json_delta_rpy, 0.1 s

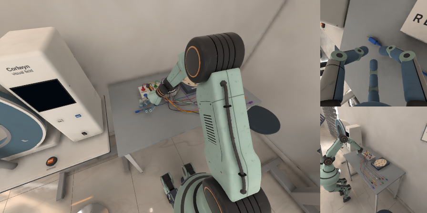R 500 117 50, 14 68 -72, -12 -71 -70, 25, tips 0 -21 147, 18 10 146, -18 10 146. Base. Head -22 52. Camera 46 182 629, 57 -23 -79, -37 -93 0

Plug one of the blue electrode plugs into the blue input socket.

{"arm": {"position": {"x": 2.8, "y": 6.9, "z": -2.7}}}
